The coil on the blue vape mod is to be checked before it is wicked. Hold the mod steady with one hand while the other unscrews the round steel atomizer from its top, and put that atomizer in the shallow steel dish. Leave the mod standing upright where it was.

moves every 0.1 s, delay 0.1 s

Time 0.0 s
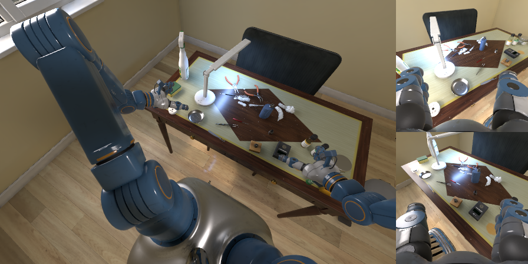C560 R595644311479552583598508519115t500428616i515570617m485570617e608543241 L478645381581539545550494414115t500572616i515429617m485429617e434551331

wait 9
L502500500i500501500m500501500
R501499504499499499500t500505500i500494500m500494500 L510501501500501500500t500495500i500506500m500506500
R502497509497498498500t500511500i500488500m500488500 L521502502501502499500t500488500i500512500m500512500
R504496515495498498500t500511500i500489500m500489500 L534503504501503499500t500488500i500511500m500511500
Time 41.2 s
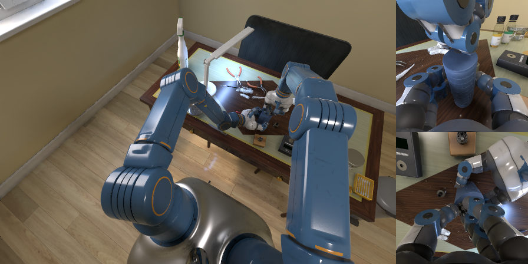C560 R587660374500600501406500535004t500483616i516510618m483509619e567578304 L582678373595524520520500402033t500529615i515474617m485473617e487601353

R499498500499484500500
R499497500500495500500
R500496499
R500494499
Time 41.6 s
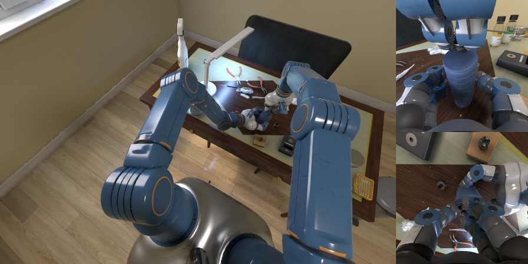C560 R587660374500600500400500506004t500483616i516510618m484509619e568578304 L582678373595524520520500402033t500529615i515474617m485473617e487601353

R500490500
R500486500i500499500
R500482500
R500480500
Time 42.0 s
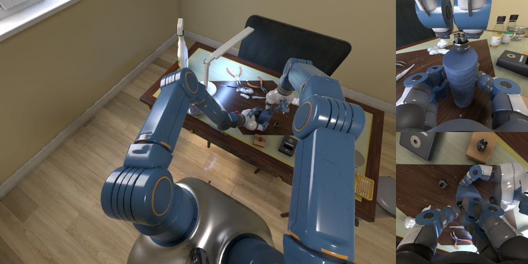C560 R587656374500600500400500507002t500485615i515510618m485508619e568575303 L582678373595524520520500402033t500529615i515474617m485473617e487601353

R500487500t500504501i500497501m500498500
hold
Rt500504501
Rt500504500m500499500 L500499500
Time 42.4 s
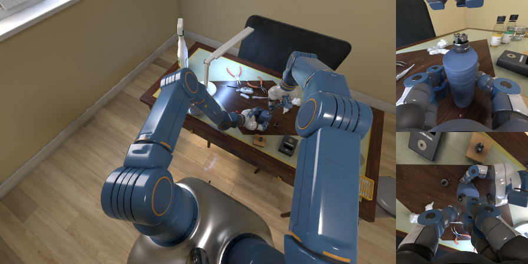C560 R587650374500600500400500507000t500487616i515509620m485508619e568573302 L582678373595524520520500402033t500529615i515474617m485473617e487601353

Rt500502498
Rt500502498m500499499
hold
hold
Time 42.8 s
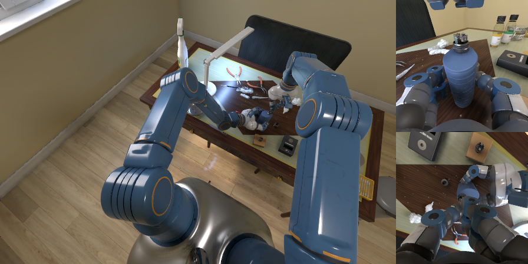C560 R587650374500600500400500507000t500490615i515507619m485506619e568573302 L582678373595524520520500402033t500529615i515474617m485473617e487601353

R500499500500512500500m500502501
R500499499500526500500t500496501i500504501m500507502
R499500499500538500500t500489501i500511500m500511501
R500500500500545500500t500486501i500516498m500517500
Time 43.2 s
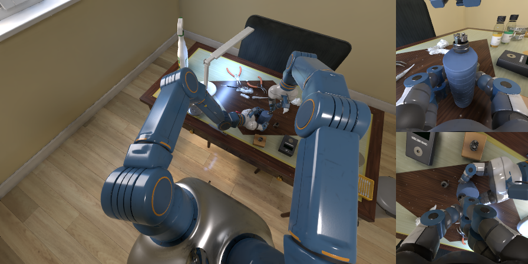C560 R587650374500600500403500525000t500490615i515507619m485505618e567573302 L582678373595524520520500402033t500529615i515474617m485473617e487601353

R500500500500548500500i500514499
R500499500501549500500t500493500i500513500m500514500
R499499499501550500500i500507499m500508499
R500499499500550500500
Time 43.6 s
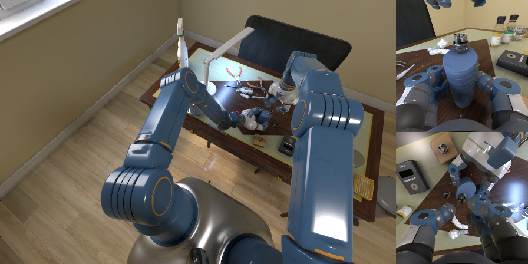C560 R587650374500600500443500582019t500477616i515520618m485519618e565573303 L582678373595524520520500402033t500529615i515474617m485473617e487601353

R500500500500549500500
R500500500500549500500i500501500
R499500499500549500500
R499500499500549500500e491502502
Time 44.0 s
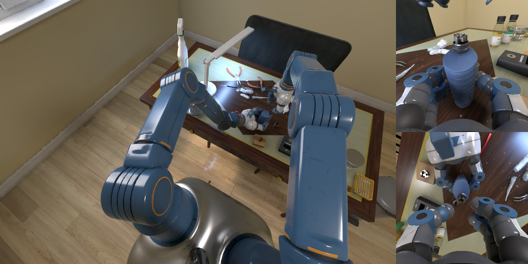C560 R587650374501600500514500599024t500476616i515523617m485522617e562573304 L582678373595524520520500402033t500529615i515474617m485473617e487601353

R500499500501549500500
R500499500501549500500
R500500499500549500500
R500500499500550500500
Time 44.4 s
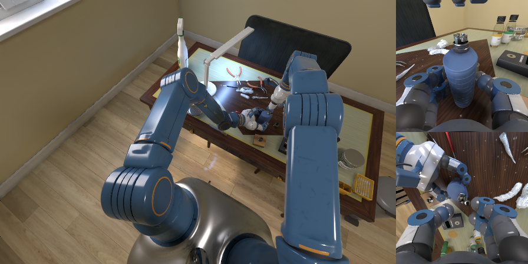C560 R587650374501600500577499563025t500476616i515523617m485523617e559574305 L582678373595524520520500402033t500529615i515474617m485473617e487601353

R500500500500550500500
R500499500500547500500
R500499500501538500500
R499500500501528500500
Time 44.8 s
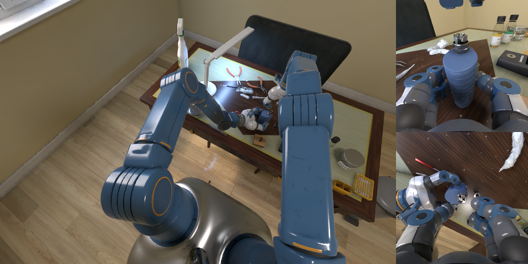C560 R587651374500600500600500495025t500476616i515523617m485523617e557575305 L582678373595524520520500402033t500529615i515474617m485473617e487601353

R500504499500515500500
R500508499e497507502
R500513499500501500500
R500515500
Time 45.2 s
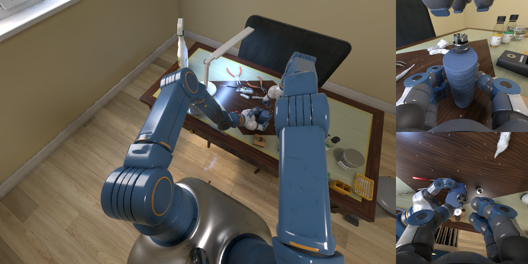C560 R587652374500600500595500469025t500476616i515523617m485523617e556577306 L582678373595524520520500402033t500529615i515474617m485473617e487601353

R500514499
R500511500
R499507500
R500505500
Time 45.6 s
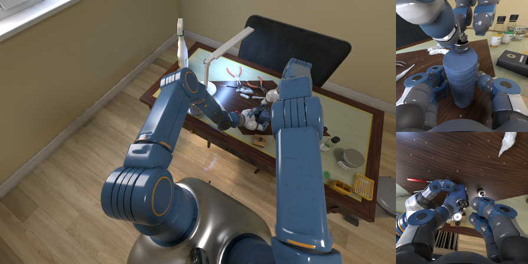C560 R587658374500600500595500468025t500476616i515523617m485523617e556580307 L582678373595524520520500402033t500529615i515474617m485473617e487601353

R500502499
hold
hold
hold
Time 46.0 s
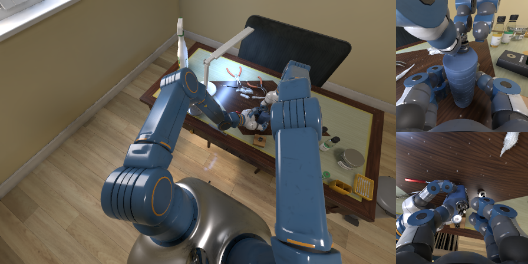C560 R587660373500600500595500468025t500476616i515523617m485523617e556581307 L582678373595524520520500402033t500529615i515474617m485473617e487601353

R500500500500507500500t500502500i500497500m500498500
R500501500500513500500t500505500i500495500m500496500
R500501500500509500500m500496500
R499500500t500505500i500495500m500495500
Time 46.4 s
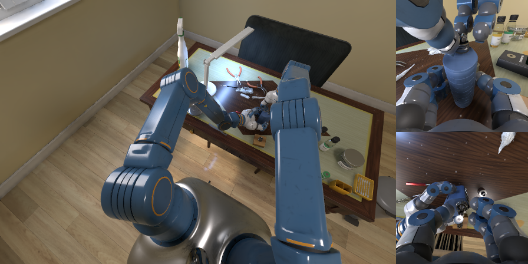C560 R587660374500600500591500459022t500477616i515521617m485522617e556581307 L582678373595524520520500402033t500529615i515474617m485473617e487601353

Rt500505500i500495500m500495500
Rt500505500i500495500m500495500
Rt500505500i500494501m500495500
R500499499500498500500t500499500i500493503m500494503
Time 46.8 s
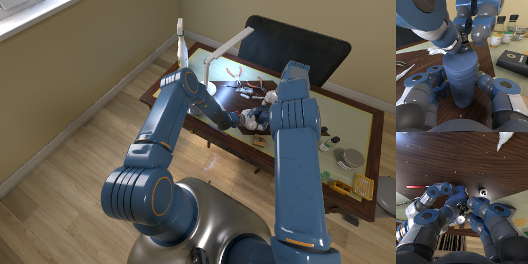C560 R587660374500600500590500457011t500483616i515516618m485517617e556582307 L582678373595524520520500402033t500529615i515474617m485473617e487601353

R501500499500487500500i500492501m500493502
R501500499500473500500m500492500
R500499500500459500500i500498498
R499500500500450500500t500504498i499497499m500497498
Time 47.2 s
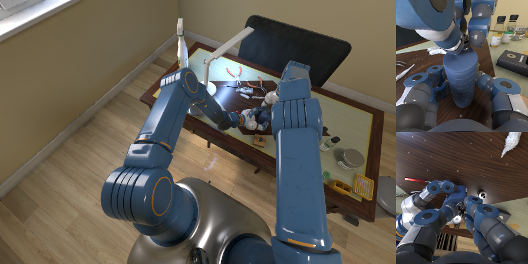C560 R587660374500600500597500477007t500482616i516511621m485511621e557581307 L582678373595524520520500402033t500529615i515474617m485473617e487601353

R500500500500446500500t500505498i499498499
R500499499500445500500
R500499499500445500500e504498499
R500500499500445500500
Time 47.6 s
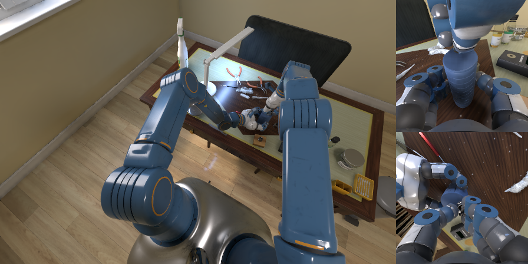C560 R587660374500600500585500553003t500483615i516509620m484509619e560580306 L582678373595524520520500402033t500529615i515474617m485473617e487601353

R500500500500446500500
R500499500500446500500
R500499500500445500500
R500500500500445500500
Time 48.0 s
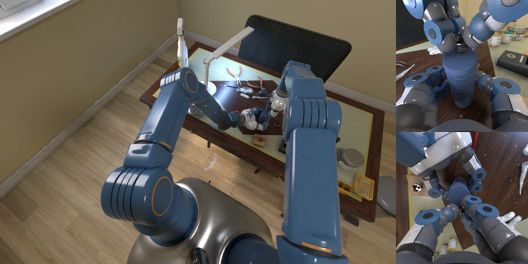C560 R587660374500600500519500598003t500484615i516509620m484510619e562578305 L582677373595524520520500402033t500529615i515474617m485473617e487601353

R500499500500445500500
R500499499500445500500
R499499499500446500500
R499499500500446500500e504500499
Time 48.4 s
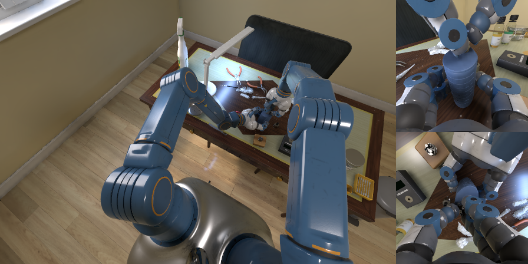C560 R587660374500600500440500580003t500484615i516509620m484510619e566578304 L582677373595524520520500402033t500529615i515474617m484473617e487601353

R500500500500445500500
R499500500500445500500
R499499499500446500500
R499499499500445500500
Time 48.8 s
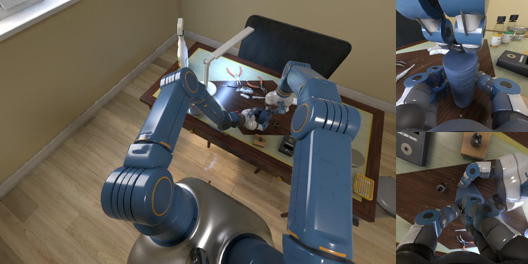C560 R587660374500600500401500511002t500484615i516509620m483509619e568578304 L582678373595524520520500402033t500529615i515474617m484473617e487601353

R499499500500445500500
R500499500500447500500
R500499500500457500500
R500499499500469500500
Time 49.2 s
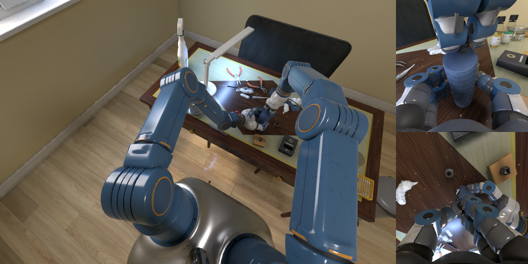C560 R587659374500600500424500435003t500484615i516509620m483509619e572579303 L582678373595524520520500402033t500529615i515474617m485473617e487601353

R499500499500484500500
R499500499500495500500
hold
hold
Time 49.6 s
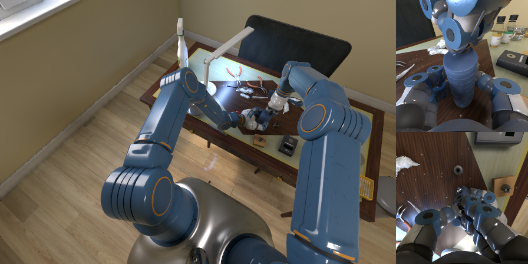C560 R587659374500600500446500416002t500484615i516509620m484509619e573579302 L582678373595524520520500402033t500529615i515474617m485473617e487601353

R500498500 L500500500
R500496500
R499495500
R499493499
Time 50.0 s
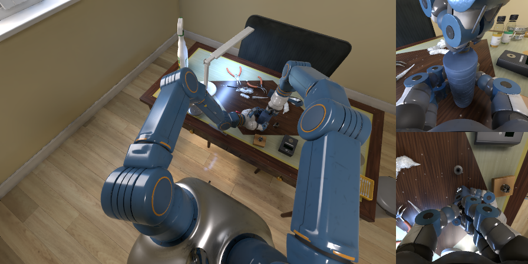C560 R587659374500600500446500416002t500484615i516509620m483509619e573579302 L582678373595524520520500402033t500529615i515474617m485473617e487601353

R500490499
R500487500
R500483500
R500481500
